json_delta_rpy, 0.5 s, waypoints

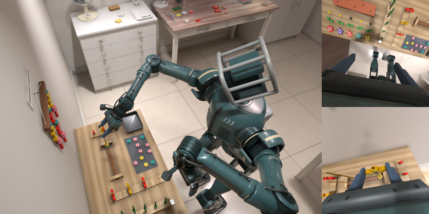R 634 -259 178, 71 0 -70, -2 -100 -2, 55. L 415 207 369, 0 0 -100, 0 -100 0, 110. Base. Camera 632 484 1165, -27 -59 -76, -91 40 0

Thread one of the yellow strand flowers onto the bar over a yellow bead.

{"right": {"position": {"x": 0.0, "y": -0.7, "z": -83.8}, "grip": 0.62}, "left": {"position": {"x": 0.5, "y": -0.2, "z": -0.3}}, "base": {"forward": -0.2, "left": 0.1, "turn_left": 0.0}}
